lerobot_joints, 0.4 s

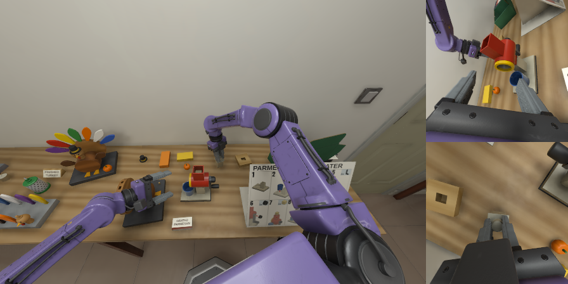R joints 110 13 21 63 -9 -79 -161, 571 -257 927, -24 -8 -97, -33 95 1, 22. L joints 44 60 116 125 -83 -30 96, 447 25 1038, 29 -87 -39, -53 20 -83, 80. Torso joints 828. Base. Camera 125 -31 1547, 65 -27 -71, -38 -92 0
{"right_j1.pos": 109.6, "right_j2.pos": 13.0, "right_j3.pos": 21.0, "right_j4.pos": 63.3, "right_j5.pos": -9.4, "right_j6.pos": -79.1, "right_j7.pos": -160.8, "right_grip.pos": 23, "left_j1.pos": 44.1, "left_j2.pos": 59.8, "left_j3.pos": 116.2, "left_j4.pos": 125.1, "left_j5.pos": -83.2, "left_j6.pos": -30.2, "left_j7.pos": 96.2, "left_grip.pos": 85, "t1.pos": 828.5, "forward.pos": 0.0, "left.pos": 0.0, "turn_left.pos": 0.0}

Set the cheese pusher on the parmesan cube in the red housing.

{"right_j1.pos": 111.2, "right_j2.pos": 13.2, "right_j3.pos": 21.0, "right_j4.pos": 64.4, "right_j5.pos": -9.1, "right_j6.pos": -79.8, "right_j7.pos": -160.3, "right_grip.pos": 17, "left_j1.pos": 44.1, "left_j2.pos": 59.8, "left_j3.pos": 116.2, "left_j4.pos": 125.1, "left_j5.pos": -83.2, "left_j6.pos": -30.2, "left_j7.pos": 96.2, "left_grip.pos": 85, "t1.pos": 828.6, "forward.pos": 0.0, "left.pos": 0.0, "turn_left.pos": 0.0}
